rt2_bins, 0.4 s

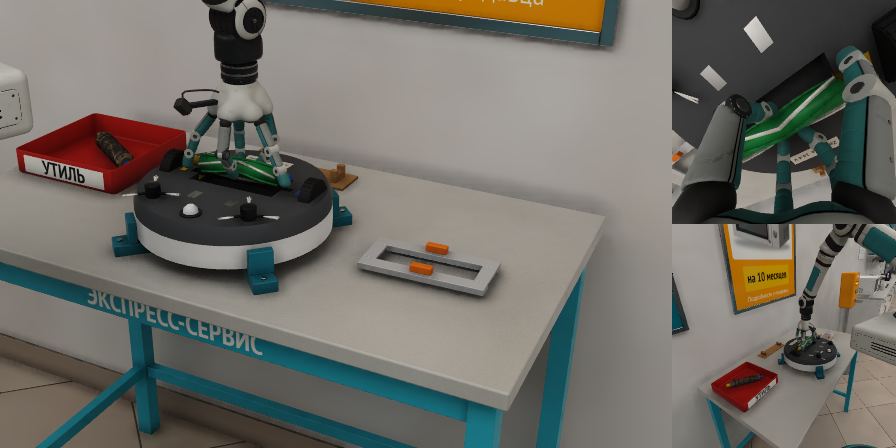R 580 8 960, -1 0 -100, 95 32 -1, 37, tips 0 -27 146, 89 -29 145, 15 21 147, -16 21 146, -100 -33 140. Base. Camera -336 -1115 1561, 64 63 -44, 71 -71 1

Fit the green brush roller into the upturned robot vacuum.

0 128 128 116 128 128 128 219 128 128 128 128 128 128 128 128 128 128 128 128 128 128 128 128 128 128
